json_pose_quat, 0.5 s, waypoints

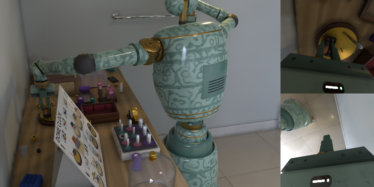R 423 -375 1032, -1 1 -100, 86 -52 -1, 0. L 397 655 800, 1 -1 -100, -37 -93 0, 19. Base. Camera -939 1105 1493, 71 -56 -42, -62 -79 1
{"right": {"position": [0.423, -0.375, 1.032], "rotation": [0.005, -0.871, -0.491, 0.002], "gripper": 0.000}, "left": {"position": [0.397, 0.655, 0.800], "rotation": [0.002, 0.982, -0.189, 0.005], "gripper": 0.019}, "base": [0.000, 0.000, 0.000]}

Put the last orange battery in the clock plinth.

{"right": {"position": [0.424, -0.374, 1.032]}, "left": {"position": [0.398, 0.655, 0.807], "rotation": [0.003, 0.982, -0.188, 0.005]}}
